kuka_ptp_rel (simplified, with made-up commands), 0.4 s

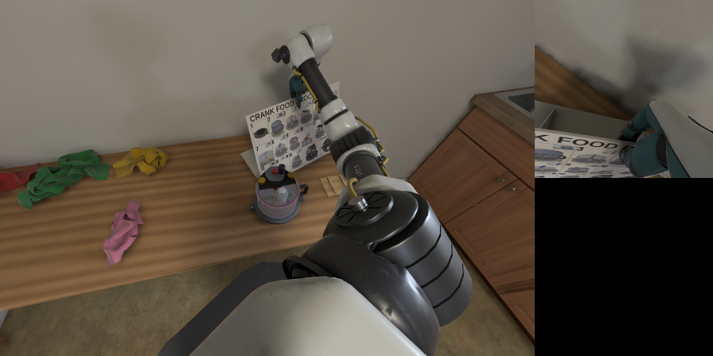R joints 36 52 81 38 -99 21, 460 -584 266, -21 13 -97, 82 -52 -25, 0, tips 6 40 123, 19 49 124, 5 53 126, -10 43 56, -22 41 51. Torso joints 456. Base. Head -43 53. Camera 45 -56 690, 44 -41 -80, -68 -73 0

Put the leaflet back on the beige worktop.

PTP_REL {A1 8.15, A2 -5.64, A3 -12.53, A4 -7.98, A5 3.86, A6 -7.42}
GRIP(0.4)
SET_thumb({thumb_x 2.5, thumb_y 0.0, thumb_z 0.6})
SET_index({index_x 0.6, index_y 2.4, index_z 1.4})
SET_middle({middle_x 0.0, middle_y -1.1, middle_z -1.7})
